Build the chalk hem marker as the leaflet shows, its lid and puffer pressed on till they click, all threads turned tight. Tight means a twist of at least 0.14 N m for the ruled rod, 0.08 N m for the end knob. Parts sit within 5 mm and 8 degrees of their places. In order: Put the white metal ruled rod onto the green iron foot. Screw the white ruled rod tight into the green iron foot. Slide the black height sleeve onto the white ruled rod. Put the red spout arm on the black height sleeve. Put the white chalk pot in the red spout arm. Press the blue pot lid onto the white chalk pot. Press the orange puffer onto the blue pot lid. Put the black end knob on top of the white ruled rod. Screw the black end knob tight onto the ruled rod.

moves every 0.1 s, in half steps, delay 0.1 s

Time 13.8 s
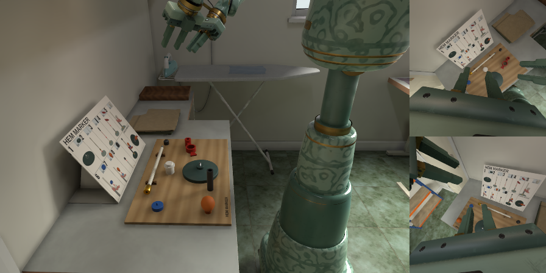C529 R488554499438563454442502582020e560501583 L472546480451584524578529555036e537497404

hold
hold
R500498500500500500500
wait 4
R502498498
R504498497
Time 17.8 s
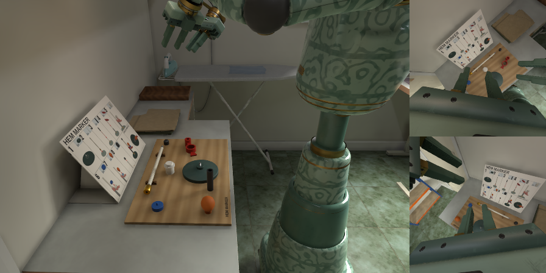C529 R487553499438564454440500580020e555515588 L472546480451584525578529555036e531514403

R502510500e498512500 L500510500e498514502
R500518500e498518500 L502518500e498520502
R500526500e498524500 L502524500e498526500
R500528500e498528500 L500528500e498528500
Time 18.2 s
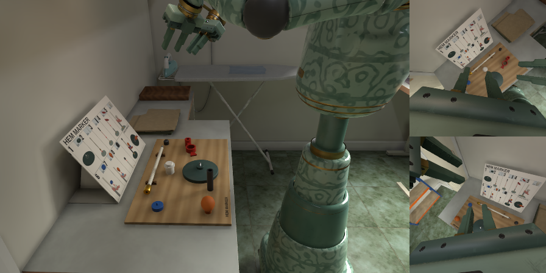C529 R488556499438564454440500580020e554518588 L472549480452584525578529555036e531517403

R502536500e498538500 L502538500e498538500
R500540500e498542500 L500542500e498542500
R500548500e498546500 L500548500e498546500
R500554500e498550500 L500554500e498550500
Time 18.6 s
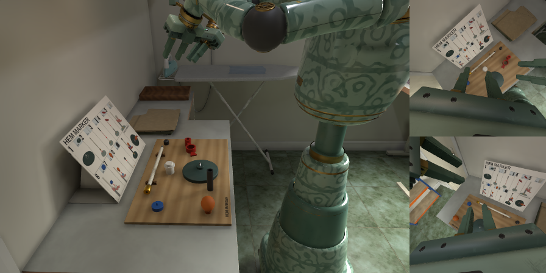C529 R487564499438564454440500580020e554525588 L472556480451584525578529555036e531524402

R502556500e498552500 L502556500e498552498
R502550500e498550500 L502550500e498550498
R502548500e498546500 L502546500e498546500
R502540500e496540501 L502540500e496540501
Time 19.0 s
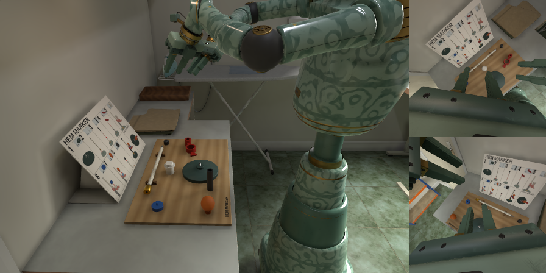C529 R487575499438564454440500580020e554535588 L472568480451584525578529555036e530535402

R500540500e496542501 L500540500e496540499
R500544500e496546501 L500544498e496544499
R500542500e496544501 L500544498e496544499
R502542500e496542501 L500542500500500498500e496542501
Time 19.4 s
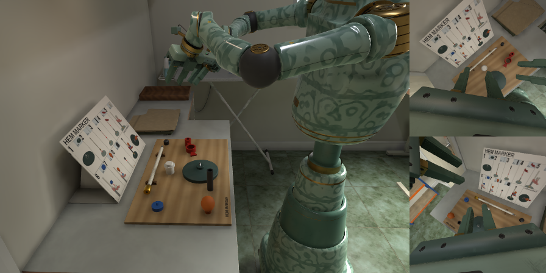C529 R487584499438564454440500580020e553545588 L472577480451584525578529555036e529544402

R502540500e496542501 L502540500e496540501
R502536500e496540501 L502536500e496538499
R500536500e494538501 L502536500e495538497
R500538500e494540501 L502538500e494540499
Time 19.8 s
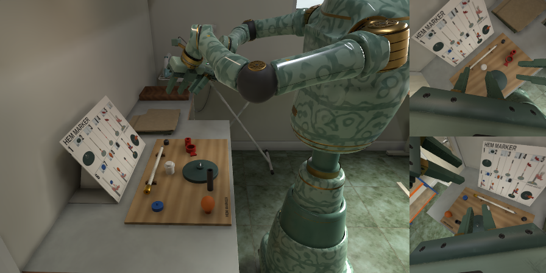C529 R487593499438564454440500580020e552554589 L472586480452584524578529555036e529553402

R500540500e494542501 L500540500e494542499
R502544500e494544501 L500544500e494544499
R502544500e494546501 L500544500e493544497
R502542500e494546501 L502542500e493542497
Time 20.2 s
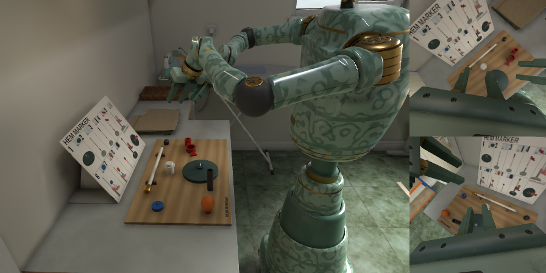C529 R487602499438564454440500580020e551562589 L472595480452584524578529555036e527561401

R500540500e494542501 L502540500e493540497
R500536500e492540501 L502536500e492538499
R502540500e492544501 L500540500e491542497
R500544500e492546501 L500544500e491546497
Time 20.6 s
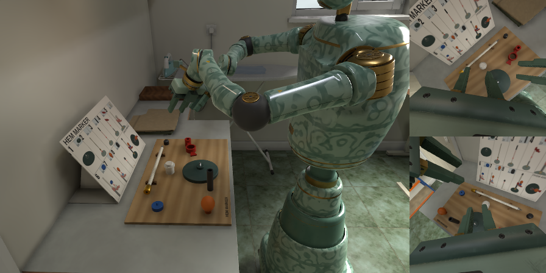C529 R487611499438564454440500580020e550571590 L472603480452584524578529555036e526570400

R500544500e492546501 L500544500e491546497
R500540500e492544503 L500540500e490542498
R500540500500500498500e492546503 L502542500e490542498
R502544500e492548503 L502544500e490544498
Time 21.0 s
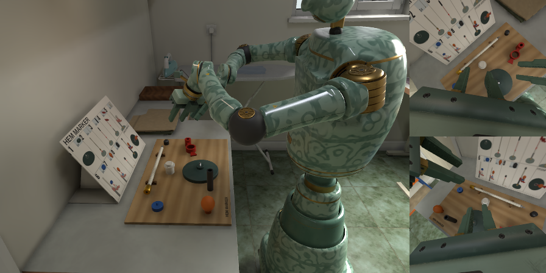C529 R487620499438564454440500580020e549581590 L471612480452584525578529555036e524579400

R502546500e492548503 L500544500e490544498
R500540500e490544504 L500540500e490542498
R500538500e490542504 L502538500e490540498
R502540500e490544504 L502540500e490540498
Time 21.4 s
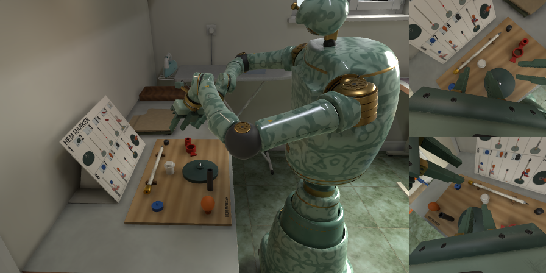C529 R487629499439564454440500580020e547591591 L471622480452584524578529555036e522589399

R502540500e490544504 L502540500e488540498
R500538500e490546504 L500540500e488542498
R500540500e488546504 L500540500e488542498
R502542500e488548504 L500540500e486542498
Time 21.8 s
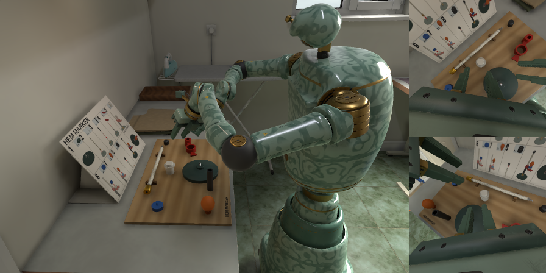C529 R487637499439564454440500580020e545600592 L472630480452584525578529555036e519597398

R502544500e488550504 L502544500e485542496
R502544500e488550504 L502544500e485544496
R500538500e488548504 L502540500e485540496
R500534500500500502500e486544504 L502534500e484536498
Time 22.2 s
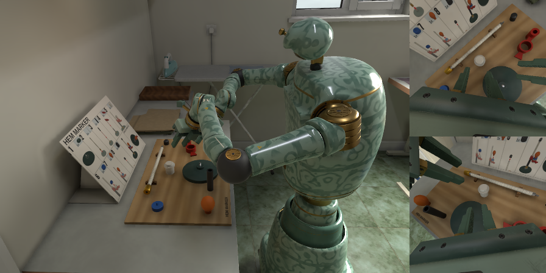C529 R487647499439565454440500580020e543611593 L472639480452584525578529555036e516606397

R500528500e484538504 L502526500e484532498
R502520500e488530502 L502520500e488524498
R502512500e494520501 L502512500e492512499
L502506500e496502503
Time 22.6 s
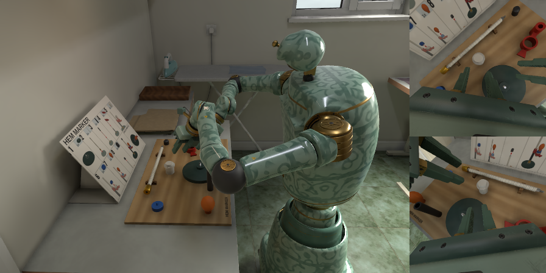C529 R487653499438564454440500580020e540619593 L472646480452584525578529555036e513613396

hold
hold
hold
L502500500
hold
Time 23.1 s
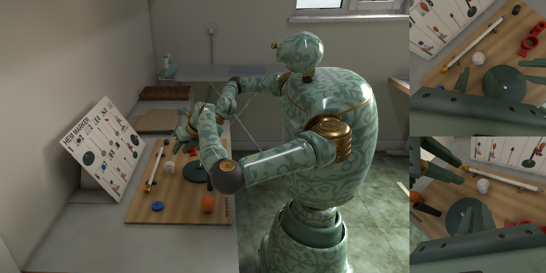C529 R487653499438564454440500580020e540620593 L472646480452584525578529555036e513613396

R502506500 L500500500502496500500
R502518500 L498502498506488497500
R502534500 L495504497511474492500
R502552500 L491504495520456485500
R502554502500502502500 L489504496525442478500
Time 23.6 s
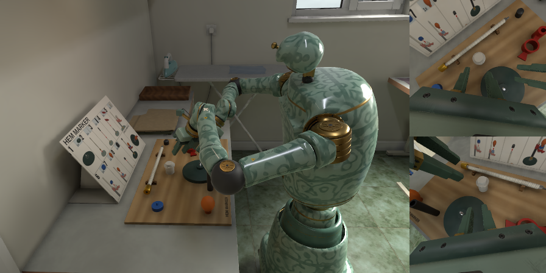C529 R487657499438564454440500580020e540622593 L471647480452584524573524563036e513613397

R500540502 L489506496530430473500
R502522502 L491506495532424471500
R502510500 L493506495534422470500
L493504497534422470500
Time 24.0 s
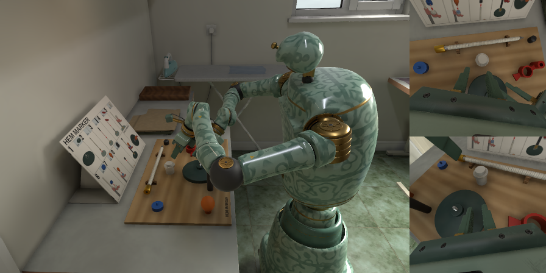C529 R488666499437564455441499581020e542627593 L469648479457588520536497593036e512612399

R500500500 L493504497536424470500
L492504499538424470500
L492504499538424472500
L492502499538424472500
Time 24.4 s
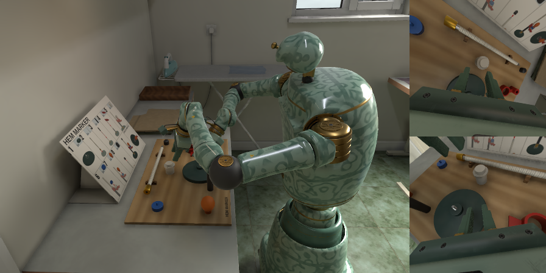C529 R487666499437564455441499581020e542628593 L467649478465591522479470593036e512611399

L492502499540424474500
L492502499541424477500
L490502500541422479500
L488500500541422479500
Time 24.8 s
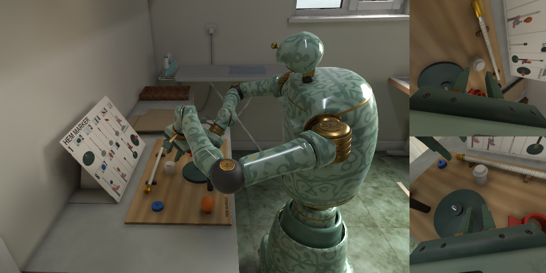C529 R487666499437564455441499581020e542628593 L465650478467590530429456555036e513613396

L488500500542422481500
L488502500540424486500
L486502498541422488500
L485502496539420488500
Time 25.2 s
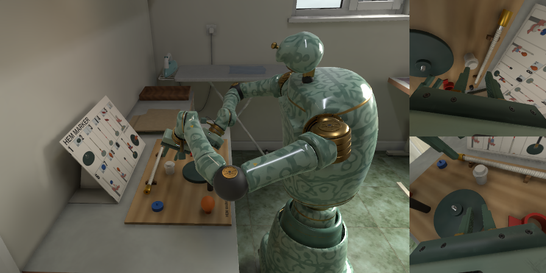C529 R487666499437564455441499581020e542628593 L462650478459584536409458494036e514616393

L485502496539418490500
L485502494535418491500e500522514
L487504494535416491500
L487504492533416489500
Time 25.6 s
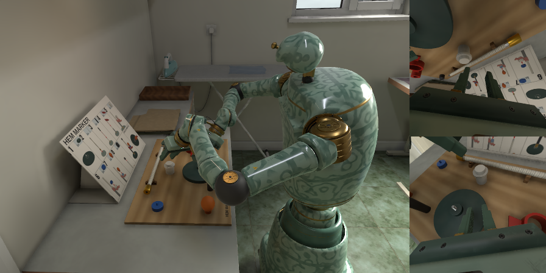C529 R487666499437564455441499581020e542628593 L459651477445578530429475434036e515620393

L487506492531414489500
L486506490530414487500
L489506492530416485500
L489508494530416483500
